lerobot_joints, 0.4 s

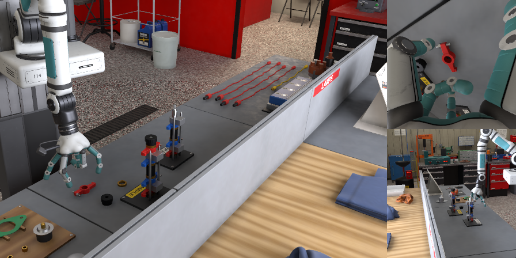R joints 12 42 137 158 15 72, 432 -56 871, 27 5 -96, -46 89 -9, 139, tips 0 -59 146, 108 -35 132, 67 92 132, -35 48 147, 20 6 93. Torso joints 812. Camera 1576 -612 1670, -66 60 -44, 65 75 5
{"j1.pos": 11.7, "j2.pos": 42.0, "j3.pos": 137.0, "j4.pos": 157.9, "j5.pos": 15.0, "j6.pos": 72.4, "grip.pos": 88, "thumb_x.pos": 0.0, "thumb_y.pos": -59.0, "thumb_z.pos": 146.4, "index_x.pos": 108.5, "index_y.pos": -35.4, "index_z.pos": 131.8, "middle_x.pos": 66.7, "middle_y.pos": 92.1, "middle_z.pos": 131.8, "ring_x.pos": -34.8, "ring_y.pos": 47.8, "ring_z.pos": 146.6, "little_x.pos": 20.0, "little_y.pos": 6.5, "little_z.pos": 93.2, "t1.pos": 812.4}

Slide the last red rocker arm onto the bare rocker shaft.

{"j1.pos": 11.2, "j2.pos": 46.5, "j3.pos": 134.6, "j4.pos": 161.0, "j5.pos": 17.0, "j6.pos": 69.7, "grip.pos": 88, "thumb_x.pos": 0.0, "thumb_y.pos": -58.9, "thumb_z.pos": 146.4, "index_x.pos": 108.5, "index_y.pos": -35.5, "index_z.pos": 131.7, "middle_x.pos": 66.7, "middle_y.pos": 92.1, "middle_z.pos": 131.9, "ring_x.pos": -34.5, "ring_y.pos": 47.7, "ring_z.pos": 146.8, "little_x.pos": 19.9, "little_y.pos": 6.5, "little_z.pos": 93.1, "t1.pos": 812.4}
